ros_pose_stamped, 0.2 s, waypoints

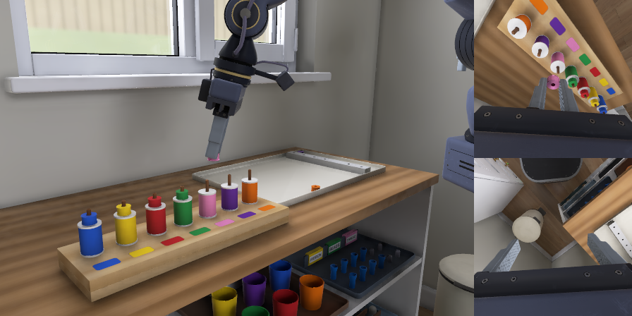R 377 -10 292, 0 0 -100, 0 100 0, 110. L 126 654 150, 5 25 -97, -98 18 0, 19. Base. Camera -527 665 289, 97 -8 -23, -8 -100 0
right_pose: {position: {x: 0.3770, y: -0.0095, z: 0.2916}, orientation: {x: 0.000, y: -1.000, z: 0.001, w: 0.001}}
right_gripper: {position: 0.1100}
left_pose: {position: {x: 0.1258, y: 0.6542, z: 0.1504}, orientation: {x: -0.636, y: 0.761, z: 0.082, w: 0.099}}
left_gripper: {position: 0.0194}
base: {forward: 0.0000, left: 0.0000, turn_left: 0.000}

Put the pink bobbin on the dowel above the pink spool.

right_pose: {position: {x: 0.3769, y: -0.0096, z: 0.2916}, orientation: {x: 0.000, y: -1.000, z: 0.000, w: 0.001}}
left_pose: {position: {x: 0.1183, y: 0.6647, z: 0.1449}, orientation: {x: -0.644, y: 0.754, z: 0.082, w: 0.097}}
left_gripper: {position: 0.0155}
base: {forward: 0.0000, left: 0.0001, turn_left: 0.000}
